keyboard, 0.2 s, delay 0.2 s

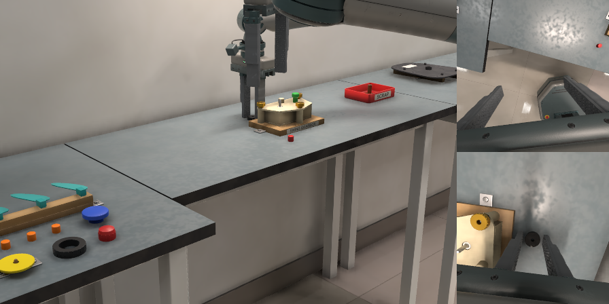R 62 478 1674, 0 100 0, -65 0 76, 42. L 75 262 1216, 0 100 0, 44 0 90, 128. Camera 491, 0 33 94, 100 1 0

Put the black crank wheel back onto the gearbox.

R> d1 r10 s1 x21
